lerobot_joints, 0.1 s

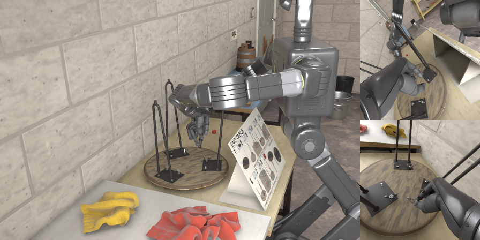R joints 23 60 -53 111 53 -35 30, 389 -195 78, -10 32 -94, 94 35 2, 0, tips 15 37 125, 17 51 125, 6 44 68, -10 41 61, -21 40 55. L joints 96 34 -110 99 134 -56 -70, 362 46 234, -11 -2 -99, 44 90 -7, 7, tips 15 -31 124, 16 -63 125, 6 -43 74, -10 -40 66, -21 -40 60. Torso joints 333. Base. Camera 381 1360 818, 5 -93 -37, -100 -4 -4
{"right_j1.pos": 23.1, "right_j2.pos": 59.9, "right_j3.pos": -52.9, "right_j4.pos": 110.6, "right_j5.pos": 53.3, "right_j6.pos": -34.8, "right_j7.pos": 30.2, "right_grip.pos": 0, "right_thumb_x.pos": 14.9, "right_thumb_y.pos": 36.8, "right_thumb_z.pos": 124.7, "right_index_x.pos": 16.7, "right_index_y.pos": 50.8, "right_index_z.pos": 125.3, "right_middle_x.pos": 6.3, "right_middle_y.pos": 43.8, "right_middle_z.pos": 67.5, "right_ring_x.pos": -9.8, "right_ring_y.pos": 41.2, "right_ring_z.pos": 60.7, "right_little_x.pos": -21.3, "right_little_y.pos": 40.5, "right_little_z.pos": 55.1, "left_j1.pos": 95.7, "left_j2.pos": 33.8, "left_j3.pos": -109.9, "left_j4.pos": 98.9, "left_j5.pos": 133.6, "left_j6.pos": -55.7, "left_j7.pos": -69.7, "left_grip.pos": 7, "left_thumb_x.pos": 15.0, "left_thumb_y.pos": -31.0, "left_thumb_z.pos": 124.2, "left_index_x.pos": 15.6, "left_index_y.pos": -63.2, "left_index_z.pos": 125.3, "left_middle_x.pos": 6.1, "left_middle_y.pos": -43.0, "left_middle_z.pos": 73.8, "left_ring_x.pos": -9.7, "left_ring_y.pos": -40.0, "left_ring_z.pos": 66.2, "left_little_x.pos": -21.0, "left_little_y.pos": -39.5, "left_little_z.pos": 59.7, "t1.pos": 333.3, "forward.pos": 0.0, "left.pos": 0.0, "turn_left.pos": 0.0}

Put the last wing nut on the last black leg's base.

{"right_j1.pos": 33.0, "right_j2.pos": 54.9, "right_j3.pos": -60.0, "right_j4.pos": 106.1, "right_j5.pos": 70.6, "right_j6.pos": -38.9, "right_j7.pos": 6.9, "right_grip.pos": 0, "right_thumb_x.pos": 15.6, "right_thumb_y.pos": 42.7, "right_thumb_z.pos": 122.8, "right_index_x.pos": 16.8, "right_index_y.pos": 50.4, "right_index_z.pos": 124.5, "right_middle_x.pos": 6.2, "right_middle_y.pos": 43.8, "right_middle_z.pos": 68.0, "right_ring_x.pos": -9.9, "right_ring_y.pos": 40.5, "right_ring_z.pos": 61.0, "right_little_x.pos": -20.5, "right_little_y.pos": 40.1, "right_little_z.pos": 55.4, "left_j1.pos": 95.7, "left_j2.pos": 33.8, "left_j3.pos": -109.9, "left_j4.pos": 98.9, "left_j5.pos": 133.6, "left_j6.pos": -55.7, "left_j7.pos": -69.7, "left_grip.pos": 7, "left_thumb_x.pos": 15.0, "left_thumb_y.pos": -30.4, "left_thumb_z.pos": 124.5, "left_index_x.pos": 15.2, "left_index_y.pos": -62.7, "left_index_z.pos": 125.3, "left_middle_x.pos": 6.0, "left_middle_y.pos": -43.0, "left_middle_z.pos": 73.9, "left_ring_x.pos": -9.8, "left_ring_y.pos": -40.0, "left_ring_z.pos": 65.9, "left_little_x.pos": -21.0, "left_little_y.pos": -39.7, "left_little_z.pos": 59.5, "t1.pos": 333.3, "forward.pos": 0.1, "left.pos": -0.1, "turn_left.pos": 0.0}
